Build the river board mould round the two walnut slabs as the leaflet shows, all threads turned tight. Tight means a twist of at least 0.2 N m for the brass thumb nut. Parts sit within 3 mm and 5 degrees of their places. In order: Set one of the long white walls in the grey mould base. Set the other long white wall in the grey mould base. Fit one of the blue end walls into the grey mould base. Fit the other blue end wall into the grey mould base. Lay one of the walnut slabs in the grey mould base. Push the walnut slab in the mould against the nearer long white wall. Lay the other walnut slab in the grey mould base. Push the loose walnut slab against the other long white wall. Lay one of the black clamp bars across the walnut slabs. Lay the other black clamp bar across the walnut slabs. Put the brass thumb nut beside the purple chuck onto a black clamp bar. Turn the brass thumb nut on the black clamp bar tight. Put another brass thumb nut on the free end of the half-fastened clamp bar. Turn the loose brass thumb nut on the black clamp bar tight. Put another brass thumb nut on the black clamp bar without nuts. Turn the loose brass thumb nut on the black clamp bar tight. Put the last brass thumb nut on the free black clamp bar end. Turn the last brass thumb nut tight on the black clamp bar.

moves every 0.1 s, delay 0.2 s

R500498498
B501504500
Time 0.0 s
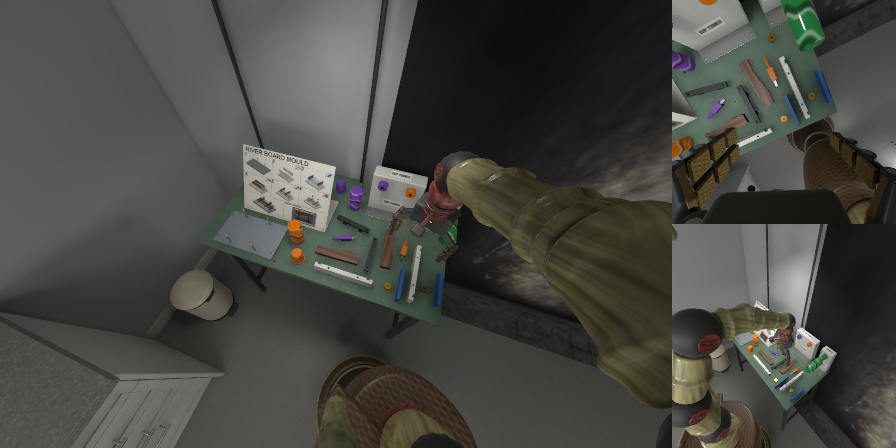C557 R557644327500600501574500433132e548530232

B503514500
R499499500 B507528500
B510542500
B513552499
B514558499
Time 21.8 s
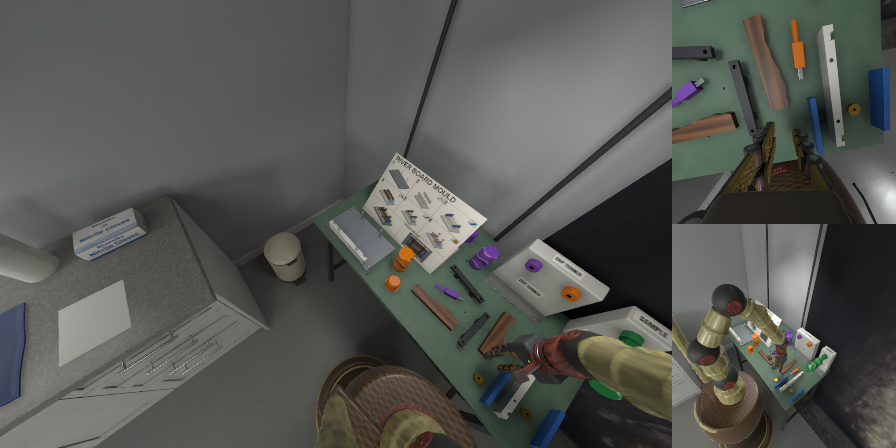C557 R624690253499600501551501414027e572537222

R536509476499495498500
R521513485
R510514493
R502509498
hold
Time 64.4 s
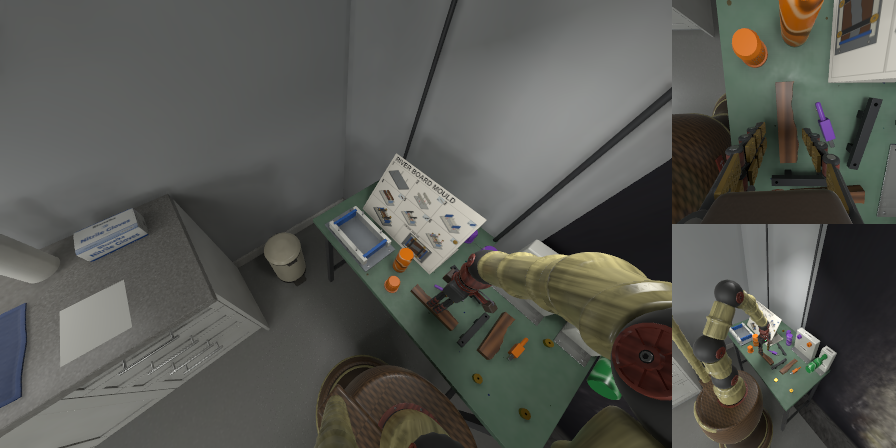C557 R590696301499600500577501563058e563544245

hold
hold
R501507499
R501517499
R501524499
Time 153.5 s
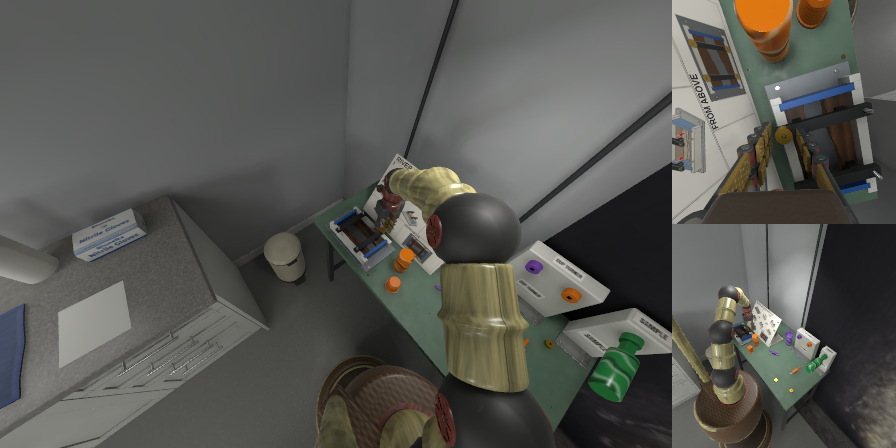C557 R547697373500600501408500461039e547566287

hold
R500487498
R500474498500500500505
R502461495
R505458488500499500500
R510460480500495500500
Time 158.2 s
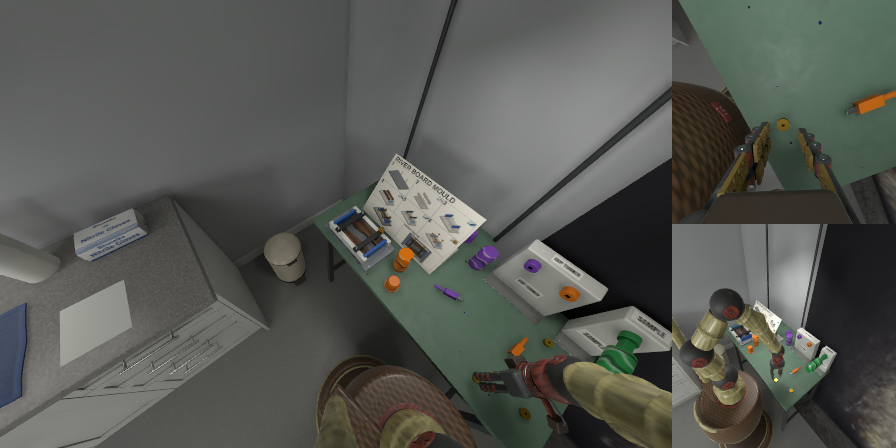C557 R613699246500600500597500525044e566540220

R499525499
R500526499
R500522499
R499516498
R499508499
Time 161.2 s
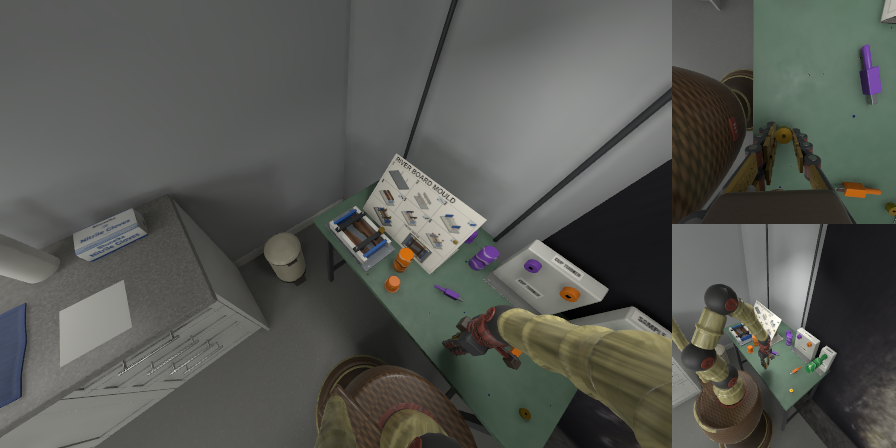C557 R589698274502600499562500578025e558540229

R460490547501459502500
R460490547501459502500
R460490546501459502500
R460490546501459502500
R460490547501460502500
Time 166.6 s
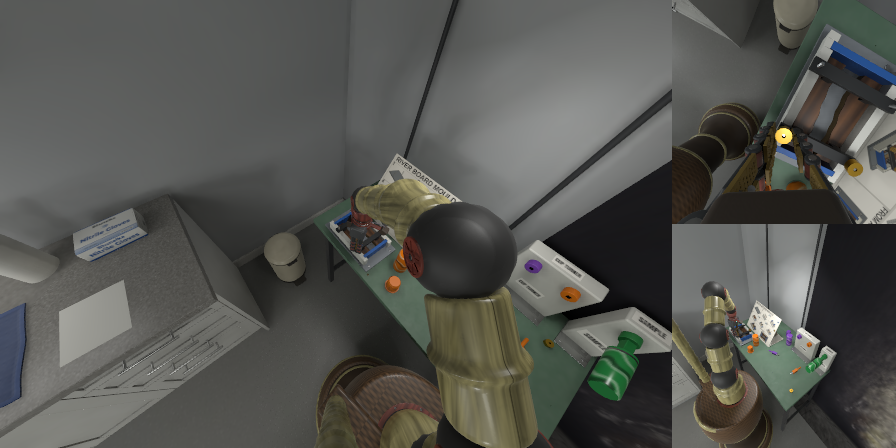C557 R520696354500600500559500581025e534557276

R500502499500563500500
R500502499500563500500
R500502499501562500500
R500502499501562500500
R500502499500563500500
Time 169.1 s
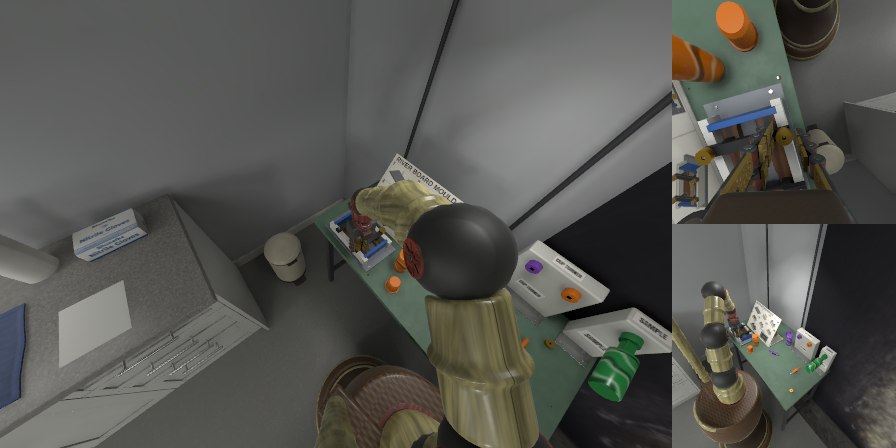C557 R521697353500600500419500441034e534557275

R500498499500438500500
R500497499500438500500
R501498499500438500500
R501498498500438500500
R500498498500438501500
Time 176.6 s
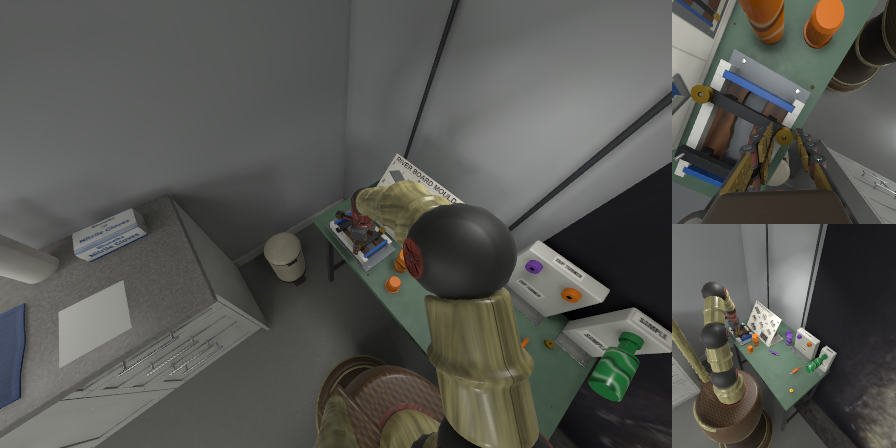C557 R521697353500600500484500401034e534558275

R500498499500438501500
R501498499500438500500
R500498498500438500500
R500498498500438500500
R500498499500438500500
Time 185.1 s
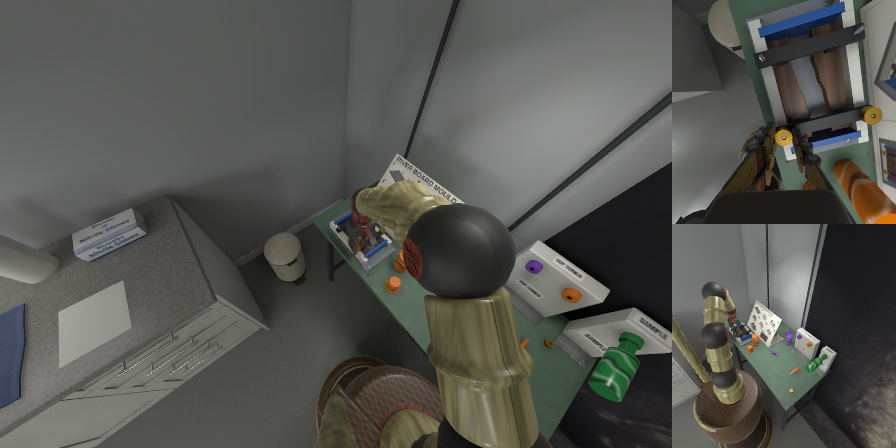C557 R520697353500600500591500542025e534558275

hold
hold
R500497498500524500500
R501497498500547500500
R501497498500558500500
R500497498500559500500
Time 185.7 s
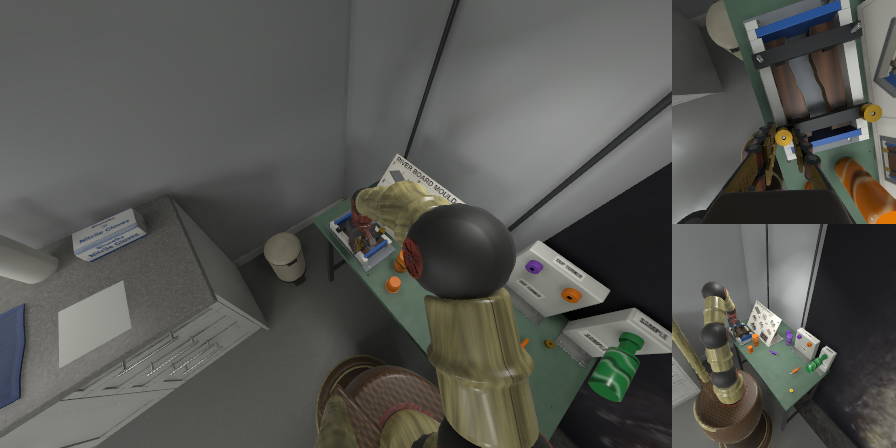C557 R520697353500600500599500511024e534558275

R500497498500559500500
R500497498500558500500
R500497498500558500500
R500497498500559500500
R500497498500559500500
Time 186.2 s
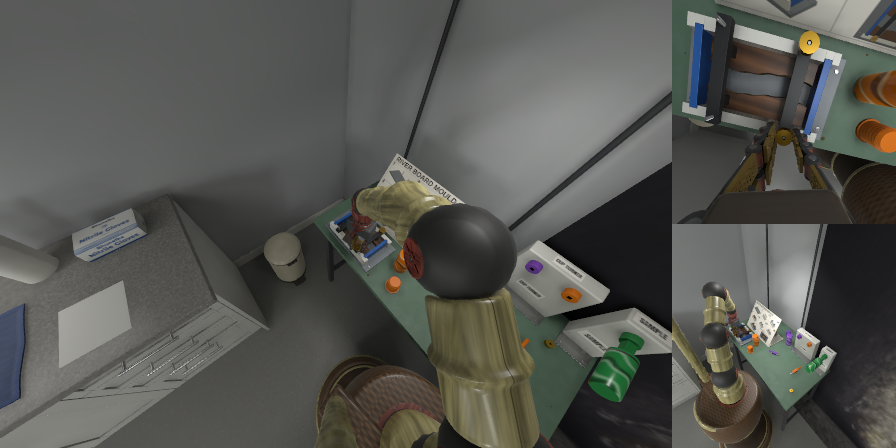C557 R521697353500600500567501425024e534558275

R500497499500560500500
R501497499500560500500
R501496499501560500500
R500496498500560499500
R500496498500556499500
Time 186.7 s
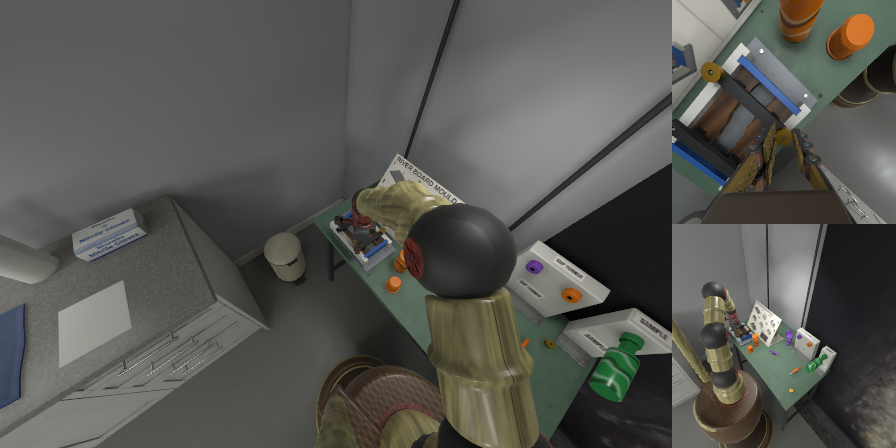C557 R521697353499600501468500405025e535557275

R500496499500536500500
hold
R501496498500504500500
hold
hold
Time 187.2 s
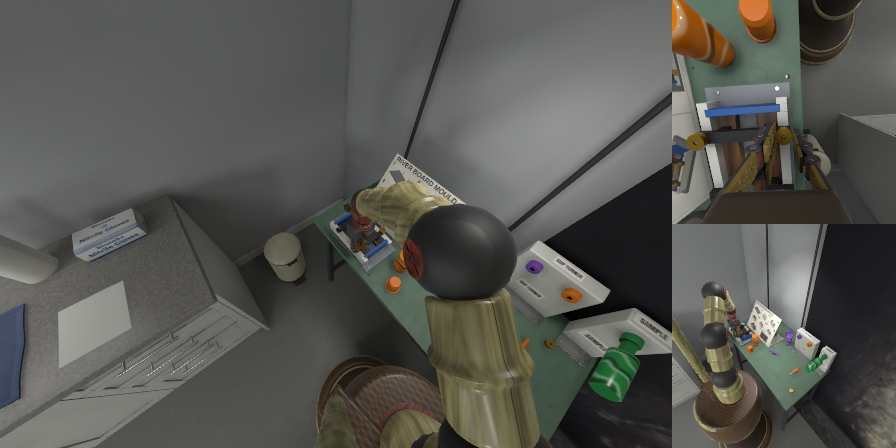C557 R521697352500600501418500442024e535557274

R501496498500501500514
hold
hold
hold
hold
hold
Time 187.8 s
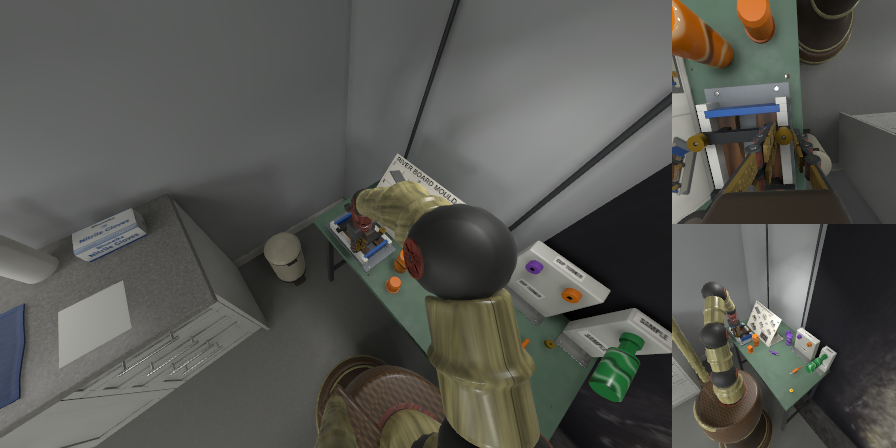C557 R521697352500600501418500443029e535557274

hold
hold
hold
hold
hold
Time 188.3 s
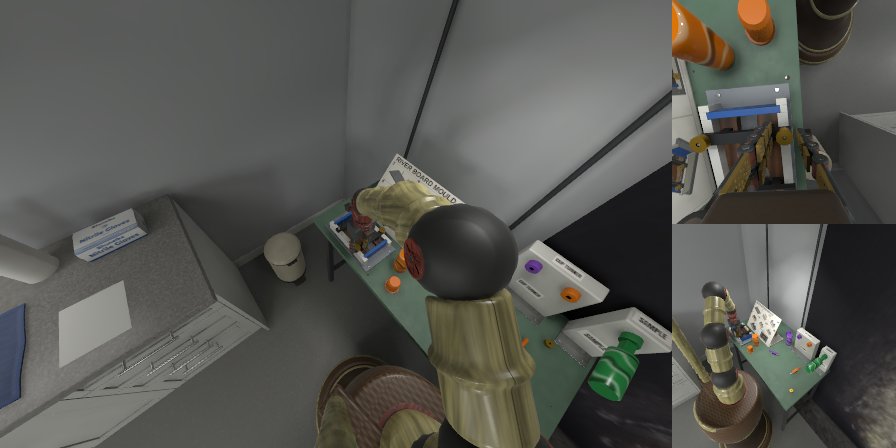C557 R521697353500600501417500444039e534557275

hold
R500487498
R501476497500500500505
R505466493500499500500
R512465486500498500500
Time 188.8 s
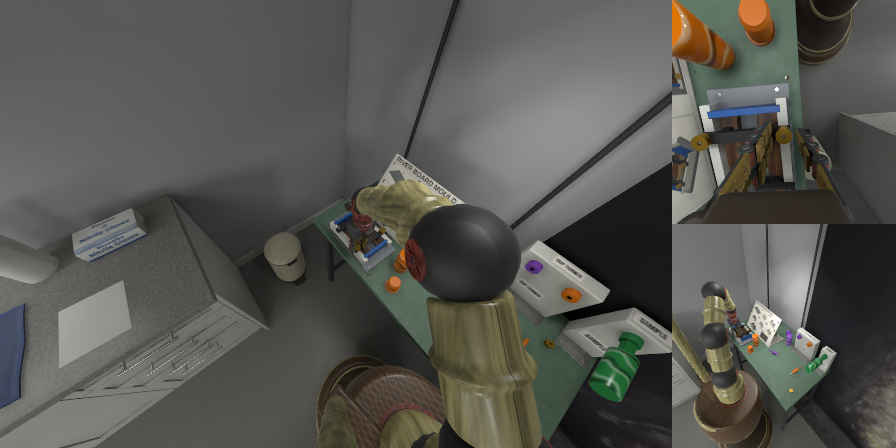C557 R521693352500600501417500444039e535555272

R522472476500497500500
R531485465500494500500
R538495457499490500500
R543500452499486500500
R545502450499483500500
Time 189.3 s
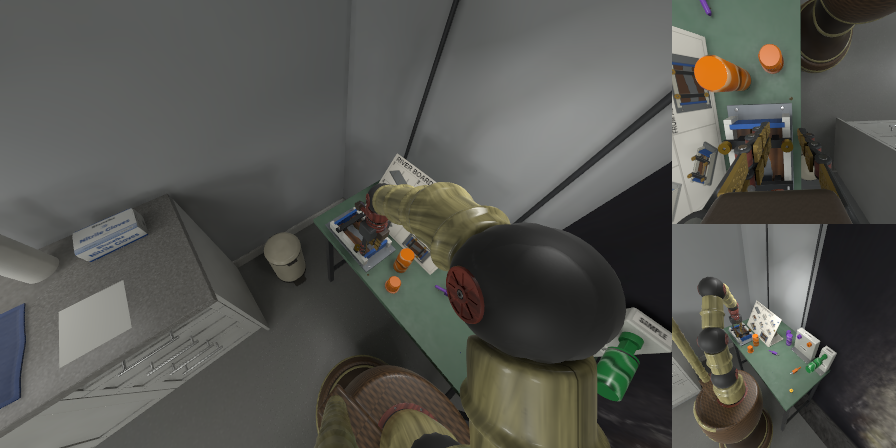C557 R533682339499600501423500436044e541545258

R545503449500482499500
R545502450500482499500
R545503449499481499500
R545503450499481499500
R545503449499482499500
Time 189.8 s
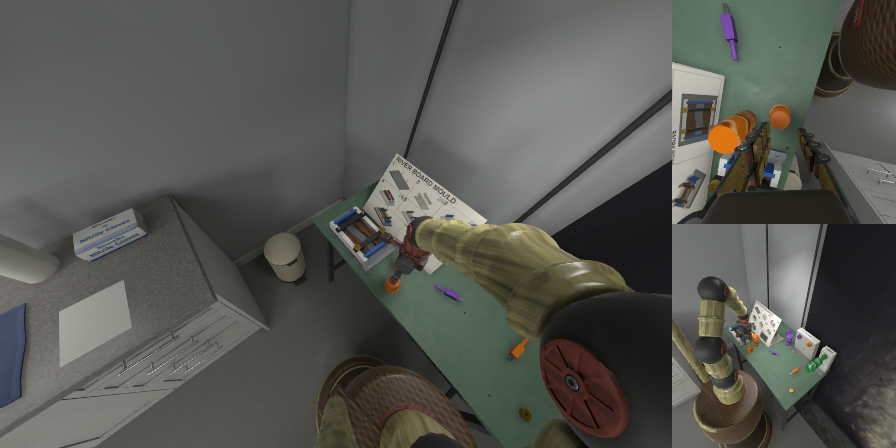C557 R557684314499600501447501415044e549539241

R545502450499482499500
R545502450499481499500
R545503450499481499500
R545503449499482499500
R546503449499482499500
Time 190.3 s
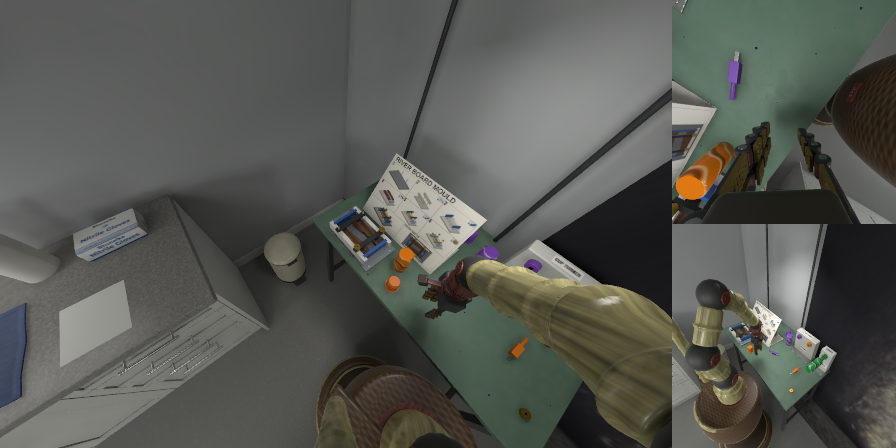C557 R580686289499600501478501402044e554537228

R546503450499482499500
R546503450499482499500
R546503450499481499500
R546503450499481498500
R546503450499482498500
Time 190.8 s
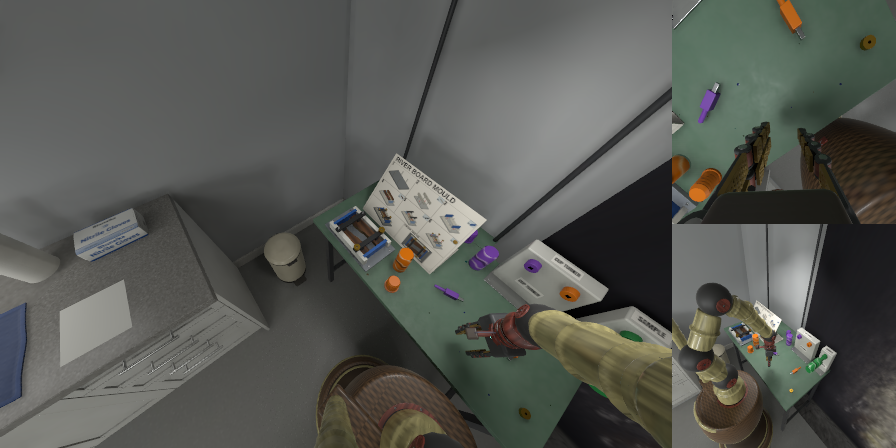C557 R604689263498600501511501401044e558537221

R546503449499482498500
R546503450499482499500
R546503450499484499500
R545503452498487499500
R538507459498492498500
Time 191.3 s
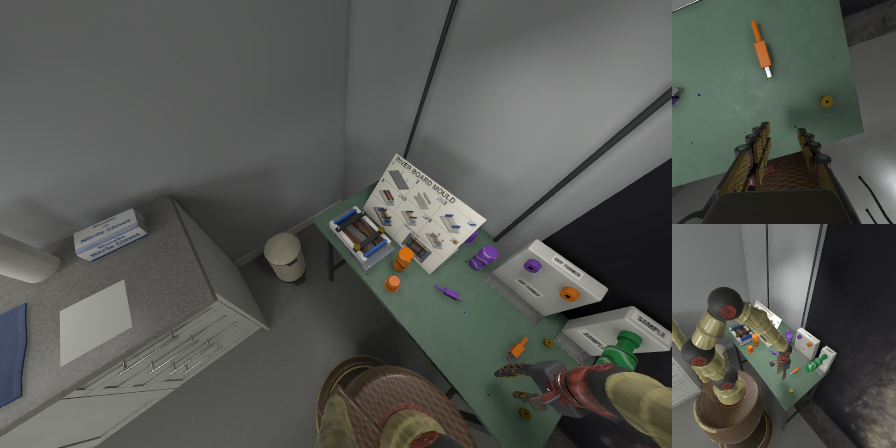C557 R628691238498600502541502409044e569538217

R529511468498496498500
R517514481499498499500
R508514491499499499500
R502510497
hold
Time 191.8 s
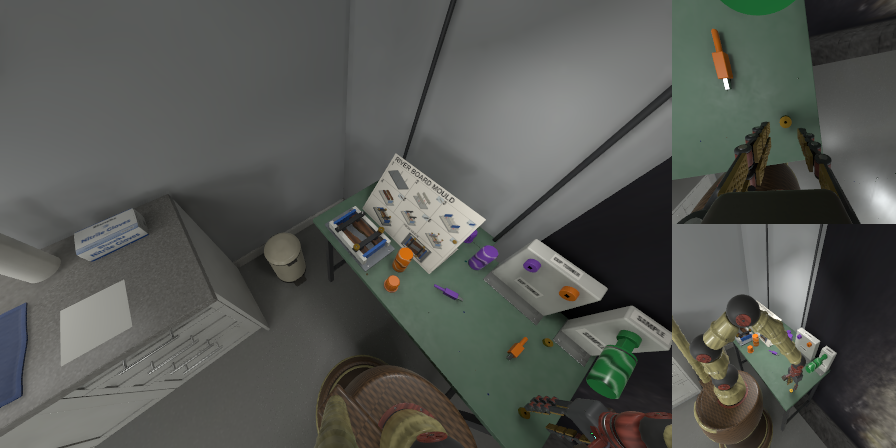C557 R640697224499600501549501413044e581543215

hold
hold
hold
hold
R499499501
R498499502
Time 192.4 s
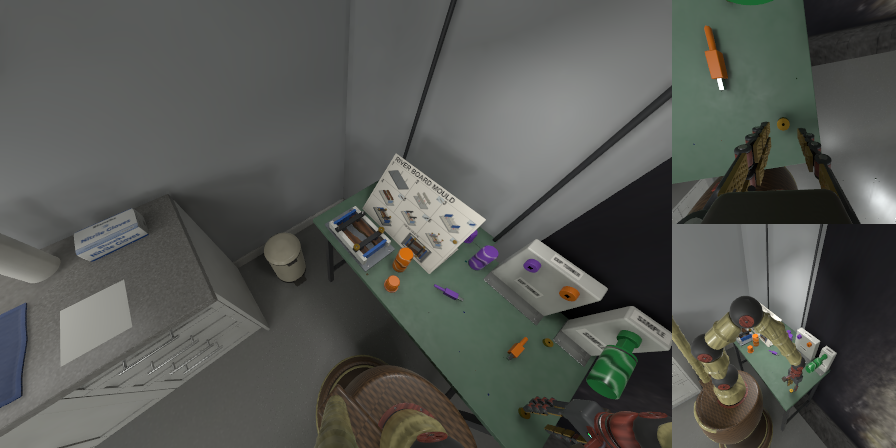C557 R641698224500600500549500413044e582543215

hold
hold
hold
R499508499
R499517499
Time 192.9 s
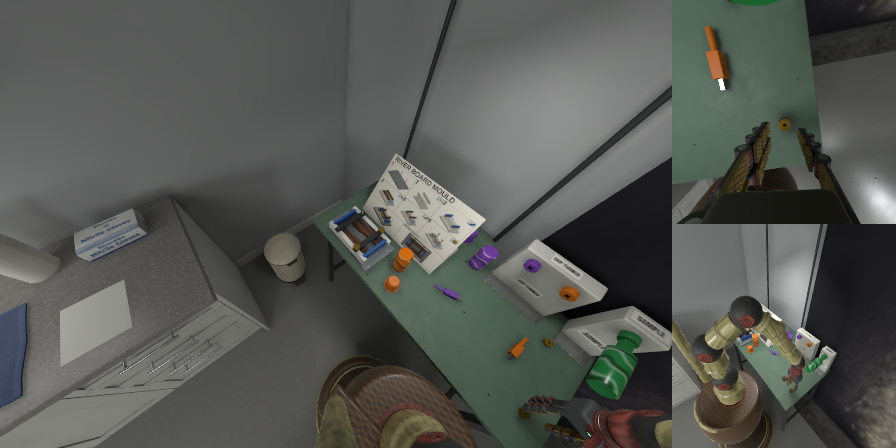C557 R640699224500600500549500413044e582543215

R499525499
R499526499
R499523499
R498516500
R498508500
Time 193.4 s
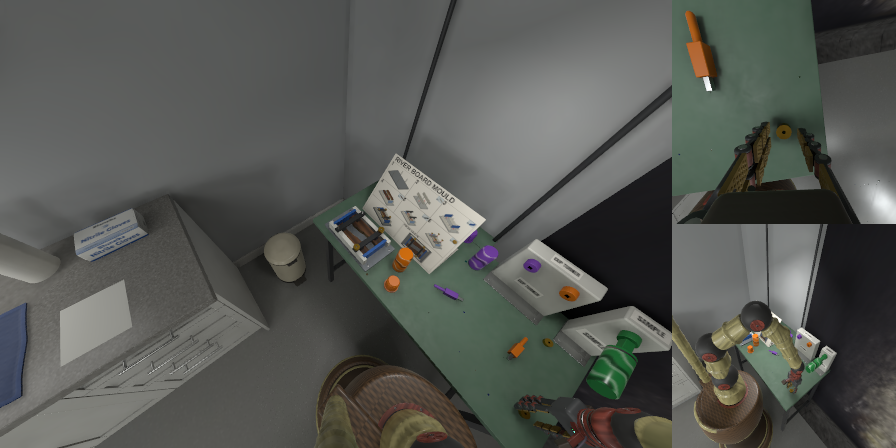C557 R640712224499600500549500413044e591550216

hold
hold
R498498500500500500460
R499498500500500500460
R499498500500500500460
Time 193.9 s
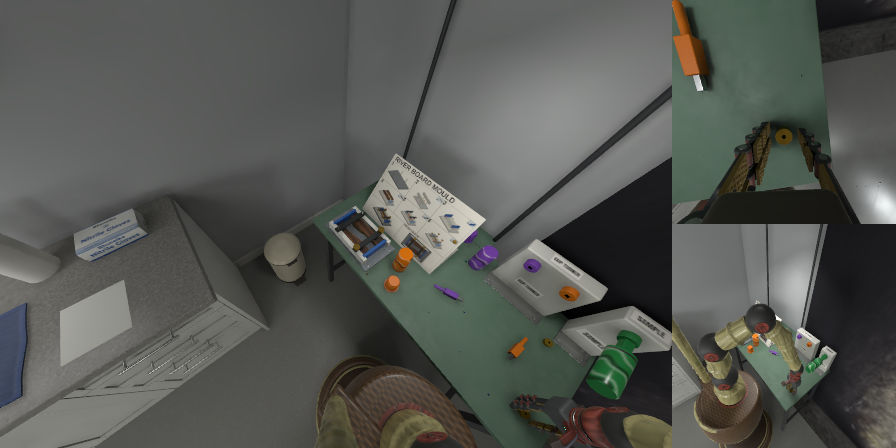C557 R640713224500600500549500413044e593551217

hold
hold
R499499500500500499460
R499499500500500499463
R498498500500500500500
hold
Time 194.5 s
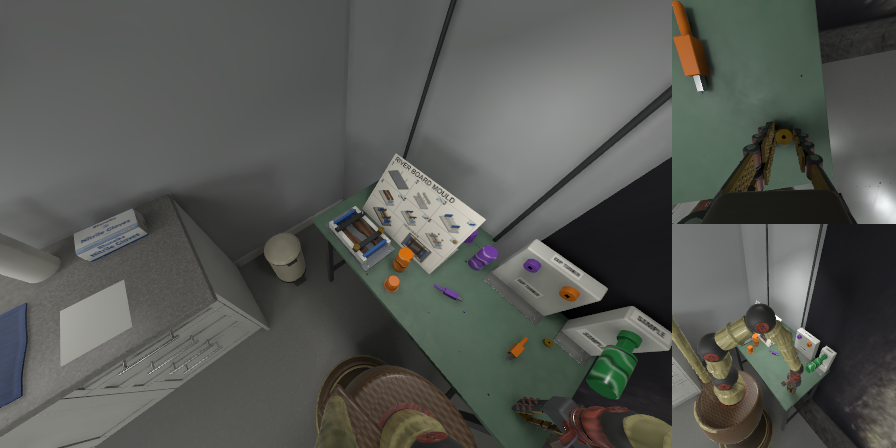C557 R640713224500600500549500413026e593551217

hold
R499499499
hold
hold
R499498500
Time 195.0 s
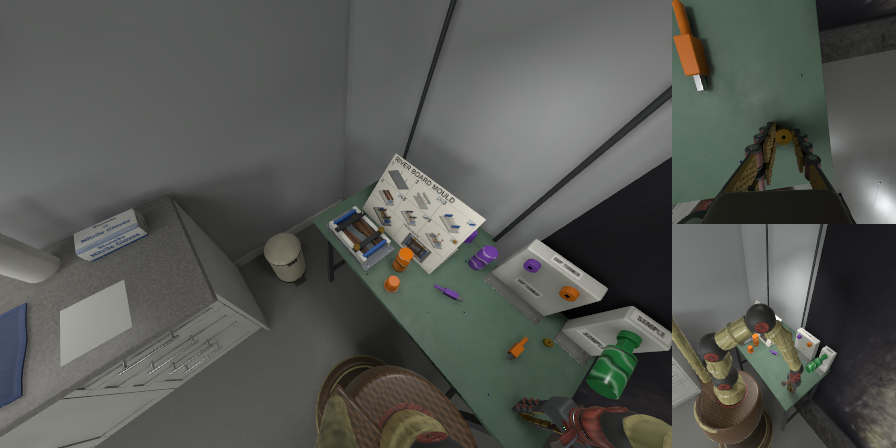C557 R640713224500600500549500413025e593551216

hold
R499496500
R499487500
R497475502
R492466507500499500500
R486463514500496500500
R475471525500492500500
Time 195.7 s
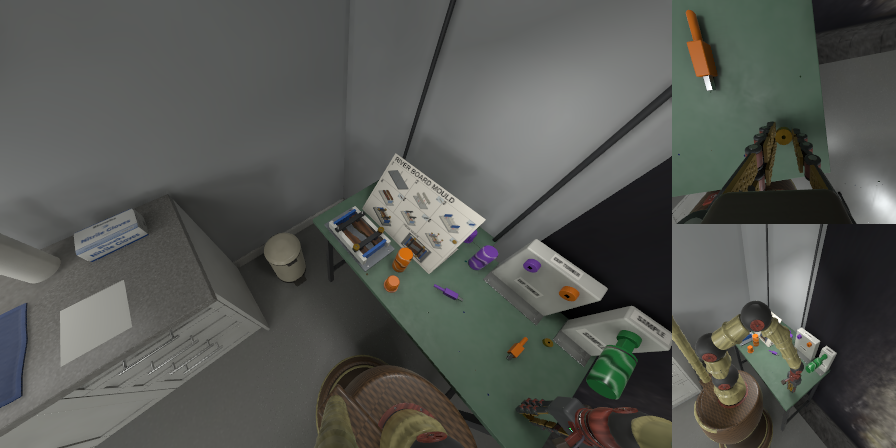C557 R639705225500600500549500413025e585546216

R467481535500486500500
R459490543500477501500
R455493547501469501500
R453494548501463501500
R453494547502460502500
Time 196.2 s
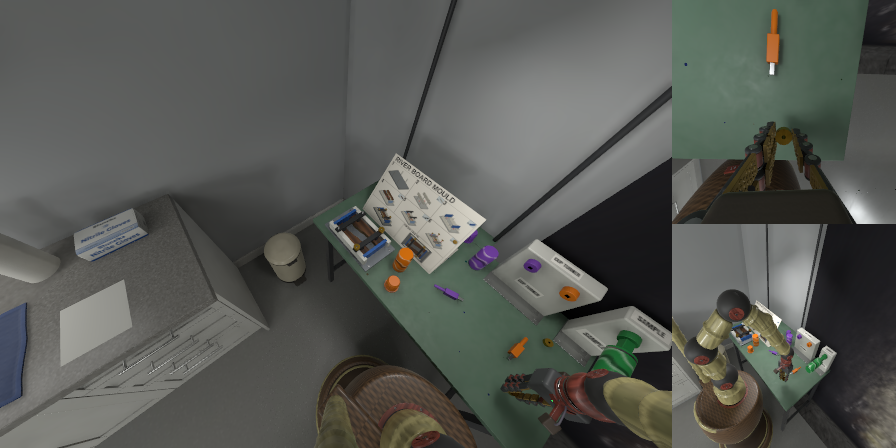C557 R622695244501600498574498433025e569539220

R454495547502459502500
R455495547502459502500
R455495547501459502500
R455494548501459502500
R454495548501458502500
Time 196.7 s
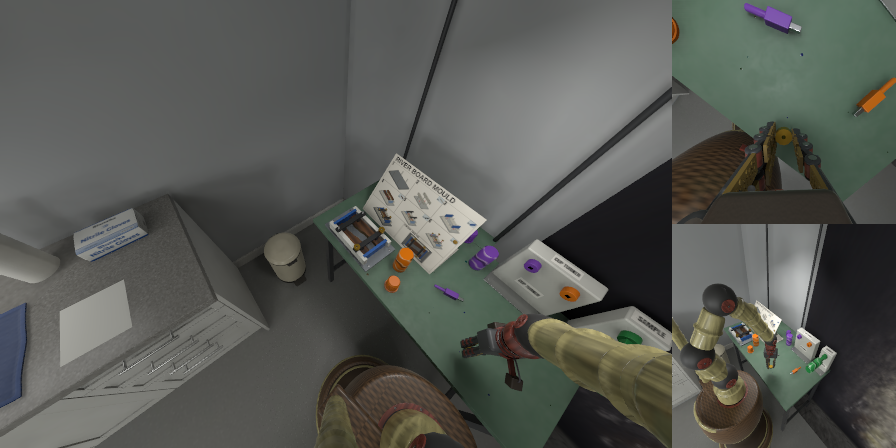C557 R598693269501600499600499499025e559538225

R454495547501458502500
R455495547501459502500
R455494547501459502500
R455494548501459502500
R455494548501459502500
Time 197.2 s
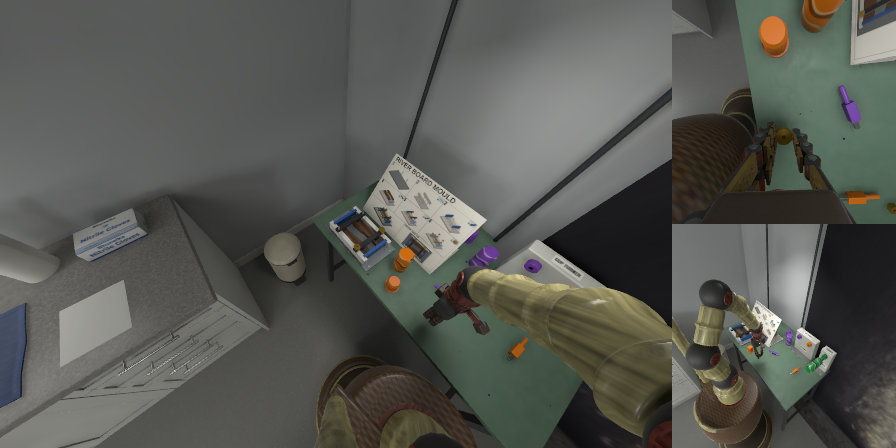C557 R575691293502600499575500567025e554538234

R455495548501458502500
R455495548501458502500
R457495550501459502500
R459494551501459502500
R462494554501459502500
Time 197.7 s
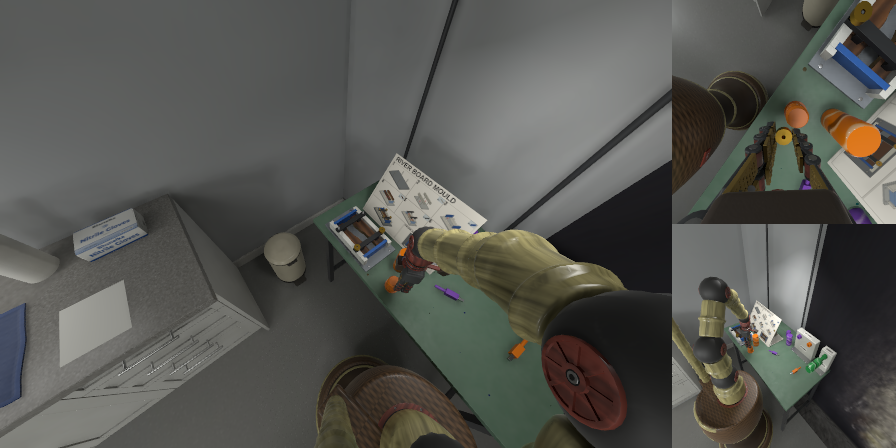C557 R551688318501600499510501599025e547542248

R466494557501459501500
R471495559501459501500
R475495561501458501500
R481495562501458501500
R486495564501459501500
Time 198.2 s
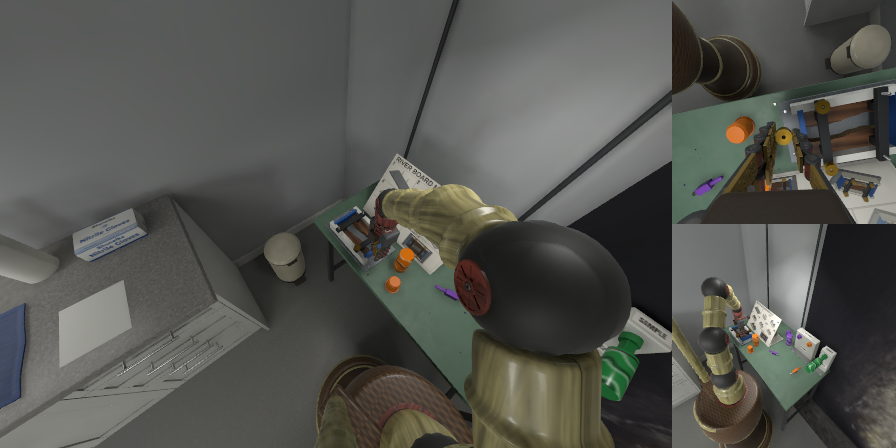C557 R533685351501600499434501575025e541550267

R492495565501462502500
R496495566502465501500
R498495564502472501500
R498497560502480501500
R498504548501489500500
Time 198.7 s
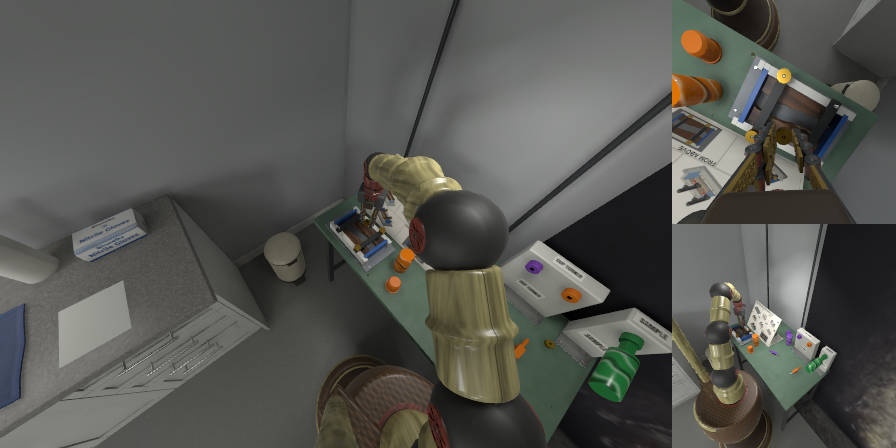C557 R530683381500600499404500528025e539565288

R499512533501495500500
R499517516
R500517504
R501510499
R501502498501500500500
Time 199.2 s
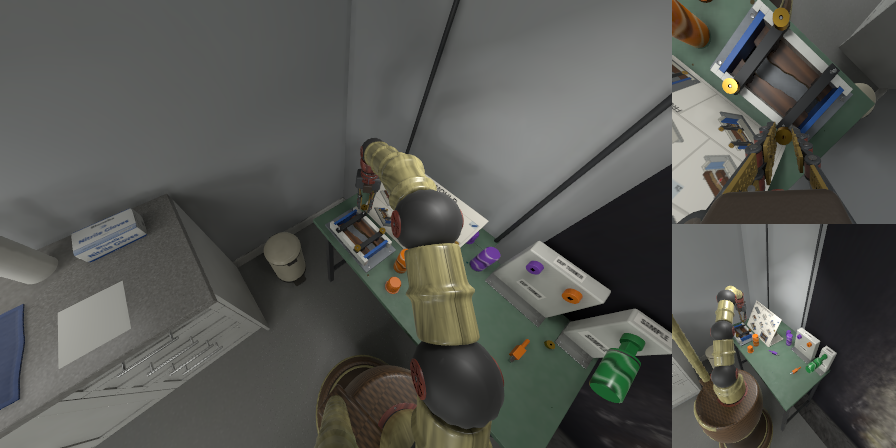C557 R529690396500600500402500517025e538579298

hold
hold
hold
hold
hold
R500497497
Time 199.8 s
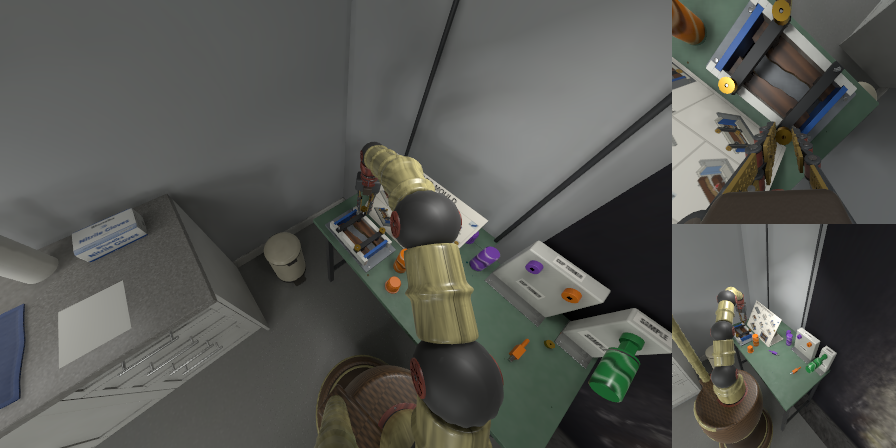C557 R529691397500600500402500517025e538579299

hold
hold
hold
R500501498
R500504498
R500505498
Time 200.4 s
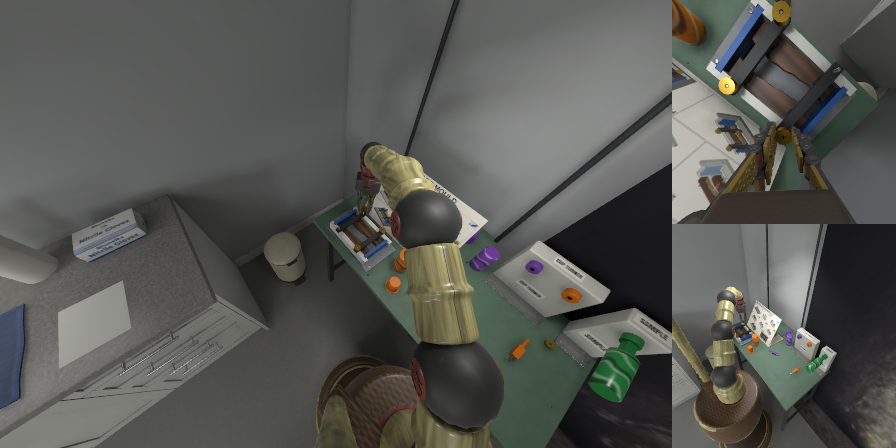C557 R529691396500600501402500517025e538579299

R500503499
R501502498
R500503498
R500502498
hold
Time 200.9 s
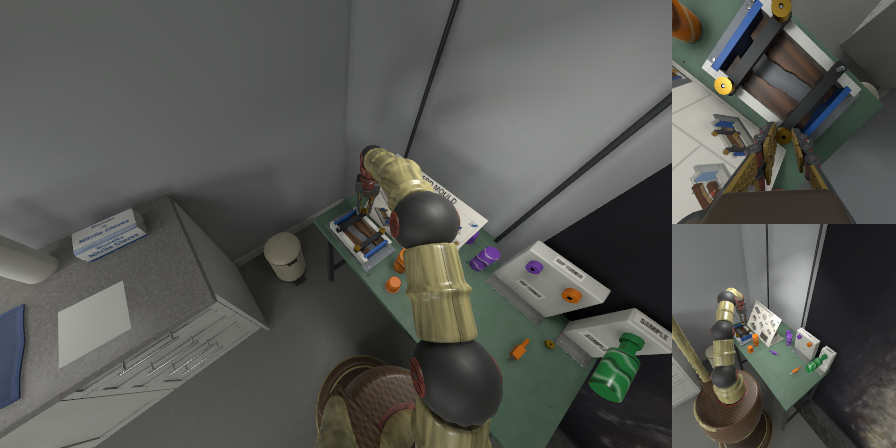C557 R529694396500600501402500517025e538581300

hold
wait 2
R500500499
R500503499
R500504498
R500502498500503500500
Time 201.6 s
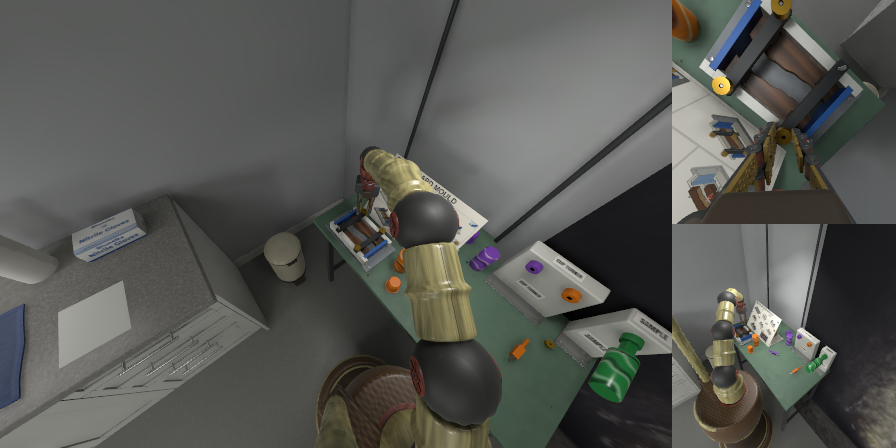C557 R529696396500600500402500517025e538582300

R500502499500524500500
R499502499500547500500
R499502499500560500500
R499502499500562500500
R499502499500562500500
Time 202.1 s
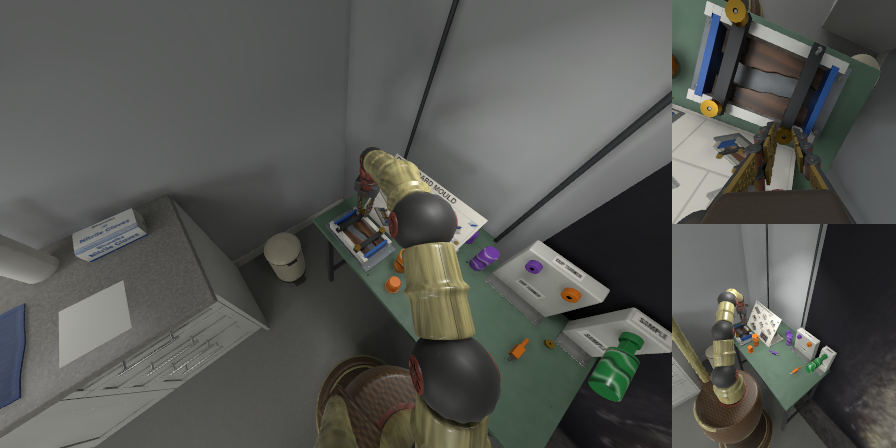C557 R529696397500600500425500566025e538582301

R499502499500563500500
R499502499500563500500
R500502499500562500500
R500502500500562500500
R500502500500563500500
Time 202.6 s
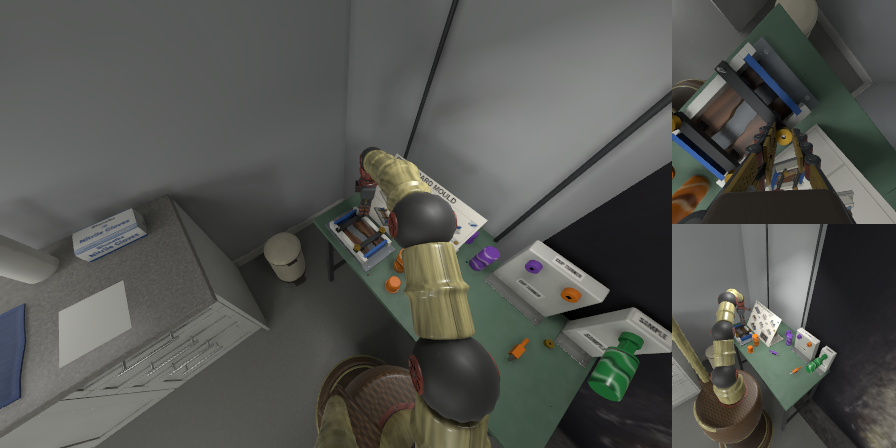C557 R529696397500600501527500596025e538583302

R500502500500563500500
R500502500500562500500
R500502499500562500500
R500502499501563500500
R500502499501563500500
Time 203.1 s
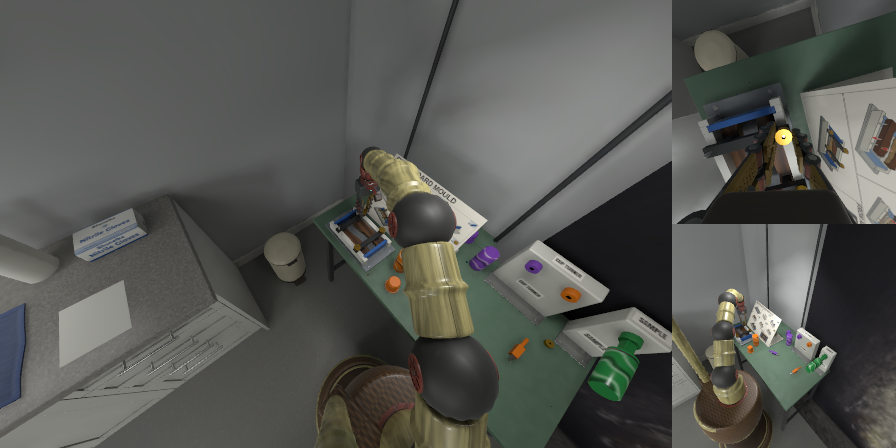C557 R529696398500600500598500519025e538583302

R500502499501562500500
R500502499501562499500
R500502499500563499500
R500501499500563500500
R500501499501562500500
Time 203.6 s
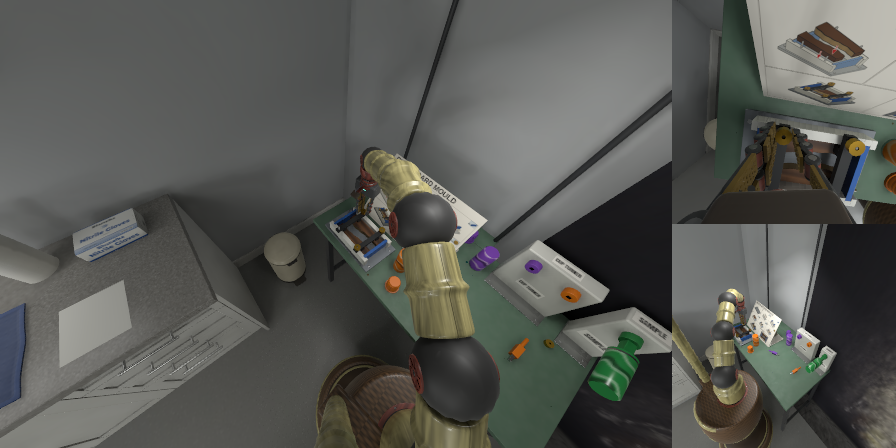C557 R529696398500600500560500420025e538583302

R500501498501562499500
R500501498501563499500
R500501498500563500500
R500501498500562500500
R500501498501562500500
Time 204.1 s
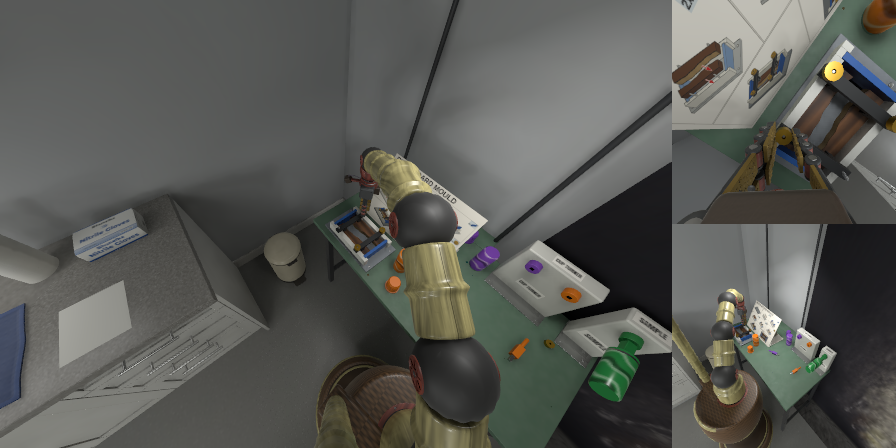C557 R529696397500600500454500411025e538582301

R500501498500559499510
R500501498500538499509
R500501498500515500500
hold
hold
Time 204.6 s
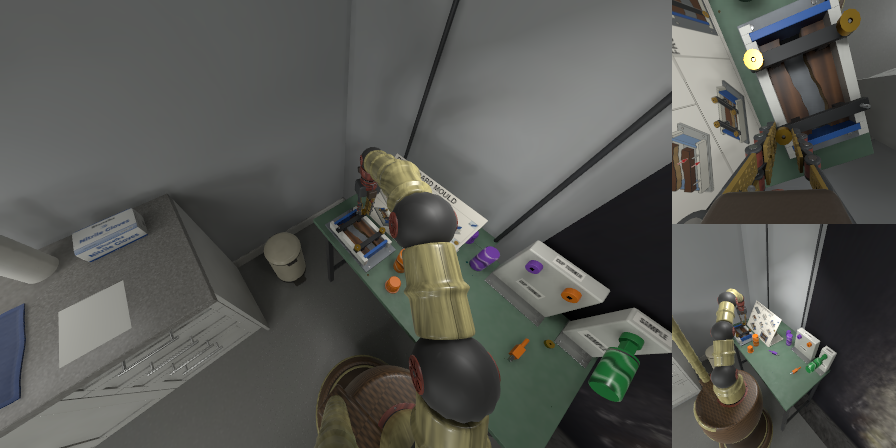C557 R529696397500600500405500469025e538582301

hold
R500497498501496500500
R500497498501475500500
R500497498500452500500
R501498499500441500500
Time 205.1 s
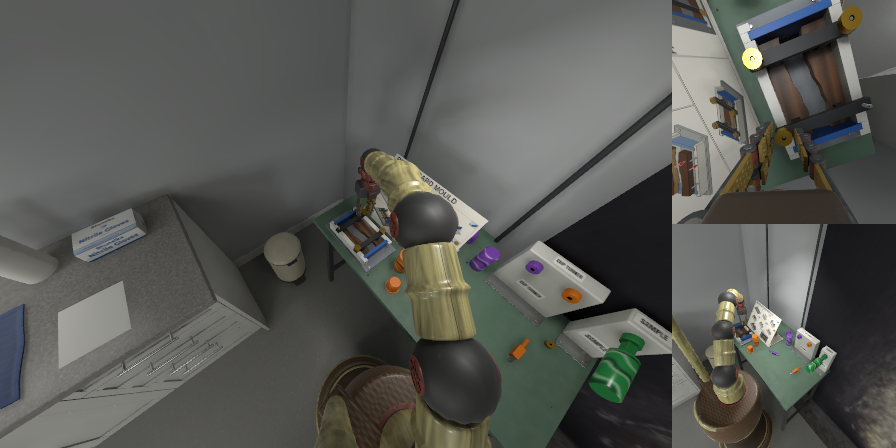C557 R529697396500600501410500456034e538582300

R501499500500439500500
R501498499500438500500
R500497499500437500500
R500497499500438500500
R500498499500438501500
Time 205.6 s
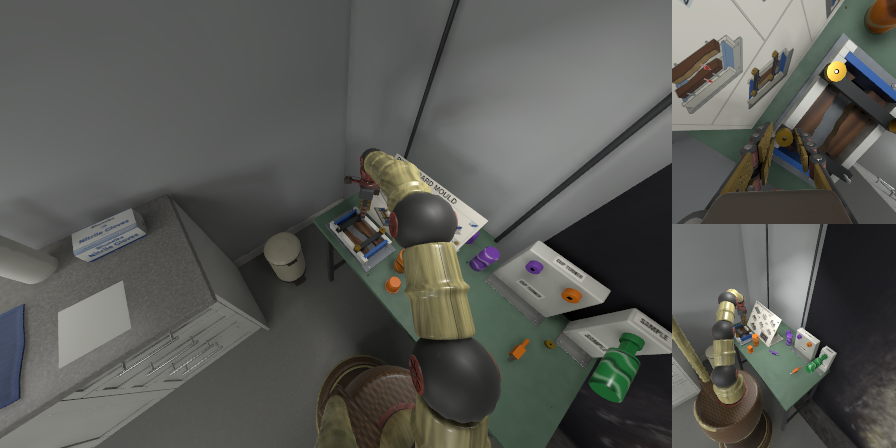C557 R530697397500600500509500400034e538582301

R500498499500438501500
R500498499500438500500
R500498499500438500500
R499498499500438500500
R500498499500438500500
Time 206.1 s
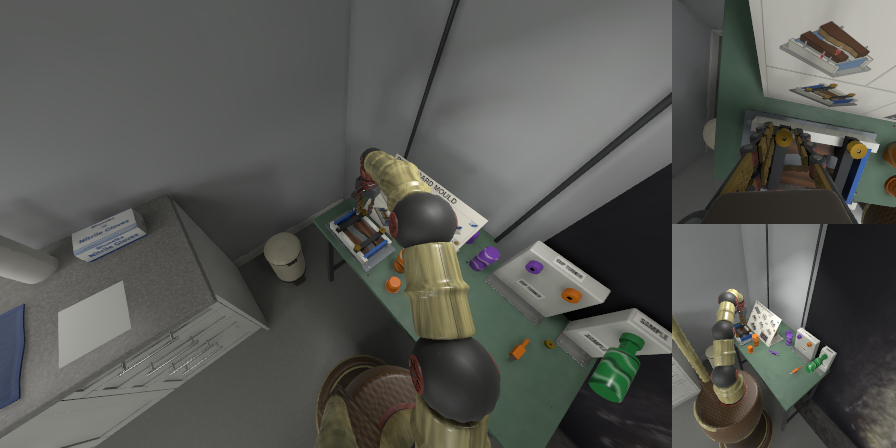C557 R529697397500600500589500455034e538583301

R499498498500438500500
R499498498500438501500
R499498498500438501500
R500498498500438500500
R500498498500438500500
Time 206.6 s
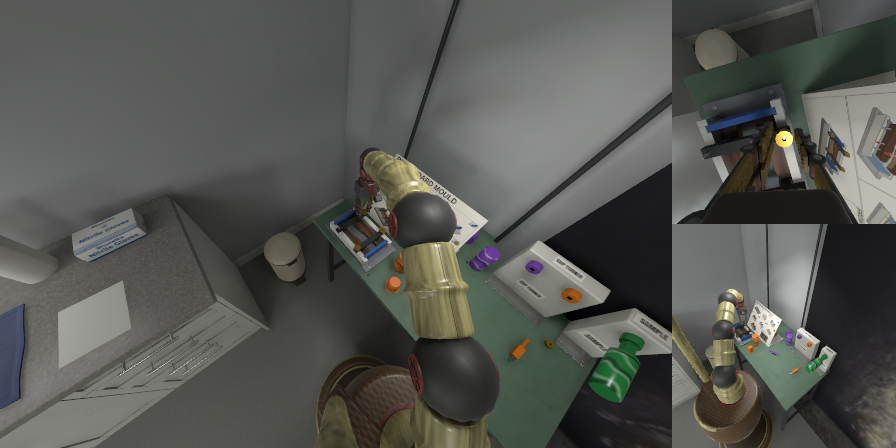C557 R529697397499600500579500561034e538583301

R499498497500438500500
R500498498501438500500
R500498497501438500500
R500497498500438500500
R500497498500438500500
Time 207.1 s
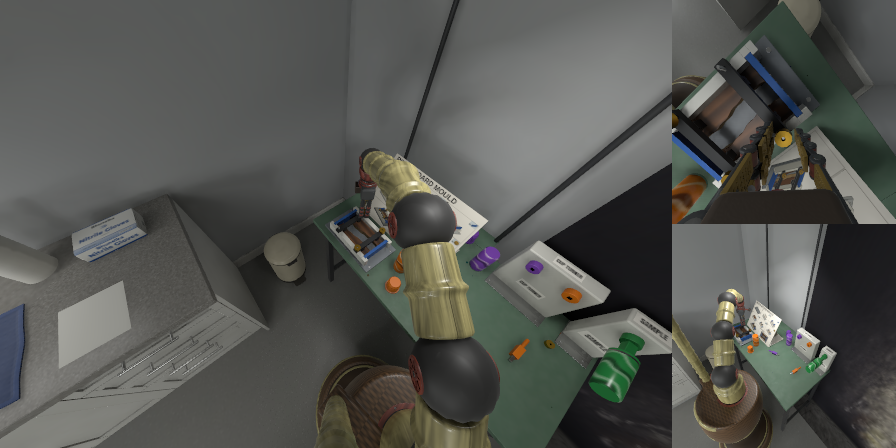C557 R529697397500600501480499598034e538582300

R500498498500438500500
R501498498500438501500
R501498498500442501466
R501498498500463500500
R500498498500485500500
